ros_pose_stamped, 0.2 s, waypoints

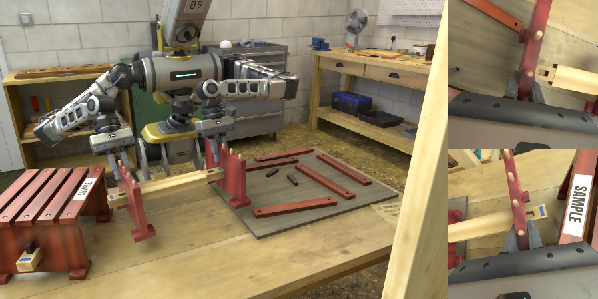R 447 -294 166, 61 11 -79, 11 -99 -5, 18. L 432 0 157, 32 5 -94, 12 -99 -1, 18. Base. Camera 1318 -362 580, -85 36 -38, 39 92 -2
right_pose: {position: {x: 0.4467, y: -0.2943, z: 0.1661}, orientation: {x: -0.944, y: -0.042, z: -0.324, w: 0.042}}
right_gripper: {position: 0.0178}
left_pose: {position: {x: 0.4315, y: 0.0003, z: 0.1568}, orientation: {x: -0.984, y: -0.059, z: -0.165, w: 0.014}}
left_gripper: {position: 0.0179}
base: {forward: 0.0000, left: 0.0000, turn_left: 0.000}

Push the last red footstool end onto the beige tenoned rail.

right_pose: {position: {x: 0.4459, y: -0.2900, z: 0.1675}, orientation: {x: -0.943, y: -0.043, z: -0.327, w: 0.048}}
right_gripper: {position: 0.0005}
left_pose: {position: {x: 0.4325, y: -0.0183, z: 0.1587}, orientation: {x: -0.985, y: -0.054, z: -0.166, w: 0.008}}
left_gripper: {position: 0.0003}
base: {forward: -0.0001, left: 0.0000, turn_left: 0.000}
